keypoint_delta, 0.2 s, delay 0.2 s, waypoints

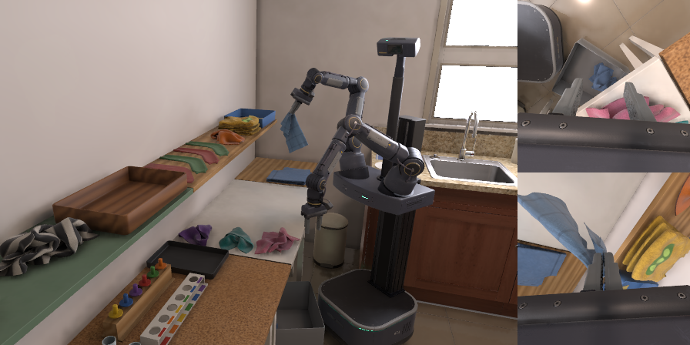R 190 368 2079, -48 87 11, -83 -41 -37, 3. L 255 798 1527, 0 100 0, -86 0 -52, 55. Base. Camera 1670, 0 33 94, 100 -1 0

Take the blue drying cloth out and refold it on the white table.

R490570470543517487537523473 L501501499498499501498499502 B500500500
